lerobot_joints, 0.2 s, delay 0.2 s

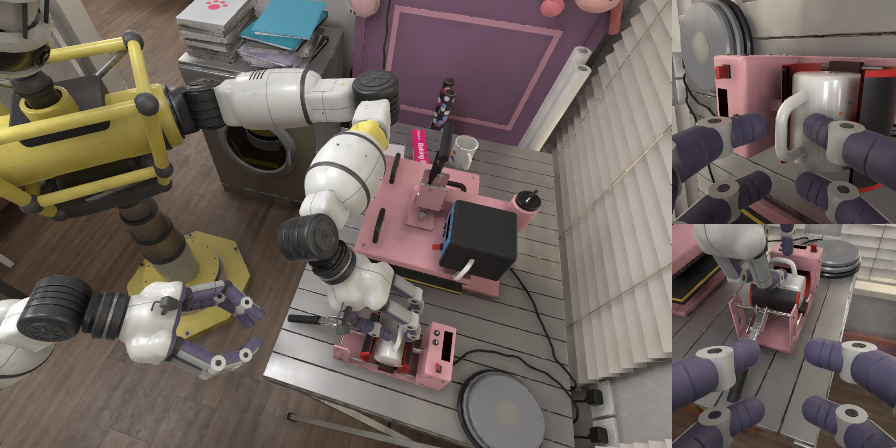R joints 74 8 -58 99 -116 63 -78, 716 273 195, 29 80 -52, 94 -35 -2, 37, tips 29 -33 232, 29 30 232, -29 29 232, -29 -31 232. L joints 113 56 -102 104 -116 96 -86, 809 596 145, 41 48 -78, -50 -59 -63, 31, tips 30 29 234, 29 -27 234, -29 -24 234, -29 23 234. Torso joints 390. Camera 1009 333 949, -52 24 -82, 40 92 2
{"right_j1.pos": 74.1, "right_j2.pos": 8.3, "right_j3.pos": -58.1, "right_j4.pos": 98.7, "right_j5.pos": -116.1, "right_j6.pos": 62.6, "right_j7.pos": -78.1, "right_grip.pos": 18, "right_thumb_x.pos": 29.4, "right_thumb_y.pos": -32.6, "right_thumb_z.pos": 232.2, "right_index_x.pos": 29.5, "right_index_y.pos": 30.2, "right_index_z.pos": 231.9, "right_middle_x.pos": -29.5, "right_middle_y.pos": 29.1, "right_middle_z.pos": 232.0, "right_ring_x.pos": -29.5, "right_ring_y.pos": -31.0, "right_ring_z.pos": 231.7, "left_j1.pos": 112.7, "left_j2.pos": 55.7, "left_j3.pos": -102.4, "left_j4.pos": 104.1, "left_j5.pos": -116.3, "left_j6.pos": 96.1, "left_j7.pos": -85.7, "left_grip.pos": 15, "left_thumb_x.pos": 29.8, "left_thumb_y.pos": 28.8, "left_thumb_z.pos": 234.4, "left_index_x.pos": 29.5, "left_index_y.pos": -27.4, "left_index_z.pos": 234.0, "left_middle_x.pos": -29.5, "left_middle_y.pos": -23.7, "left_middle_z.pos": 233.6, "left_ring_x.pos": -29.5, "left_ring_y.pos": 23.5, "left_ring_z.pos": 233.8, "t1.pos": 390.0}

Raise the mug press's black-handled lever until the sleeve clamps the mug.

{"right_j1.pos": 74.5, "right_j2.pos": 0.0, "right_j3.pos": -63.5, "right_j4.pos": 97.9, "right_j5.pos": -130.7, "right_j6.pos": 68.5, "right_j7.pos": -62.3, "right_grip.pos": 23, "right_thumb_x.pos": 29.4, "right_thumb_y.pos": -35.7, "right_thumb_z.pos": 235.2, "right_index_x.pos": 29.5, "right_index_y.pos": 36.2, "right_index_z.pos": 234.8, "right_middle_x.pos": -29.5, "right_middle_y.pos": 36.0, "right_middle_z.pos": 234.9, "right_ring_x.pos": -29.5, "right_ring_y.pos": -36.2, "right_ring_z.pos": 234.8, "left_j1.pos": 115.2, "left_j2.pos": 56.6, "left_j3.pos": -100.3, "left_j4.pos": 105.8, "left_j5.pos": -113.8, "left_j6.pos": 97.5, "left_j7.pos": -85.8, "left_grip.pos": 16, "left_thumb_x.pos": 29.8, "left_thumb_y.pos": 29.4, "left_thumb_z.pos": 234.3, "left_index_x.pos": 29.5, "left_index_y.pos": -28.7, "left_index_z.pos": 234.1, "left_middle_x.pos": -29.5, "left_middle_y.pos": -28.3, "left_middle_z.pos": 234.3, "left_ring_x.pos": -29.5, "left_ring_y.pos": 28.4, "left_ring_z.pos": 234.5, "t1.pos": 389.5}
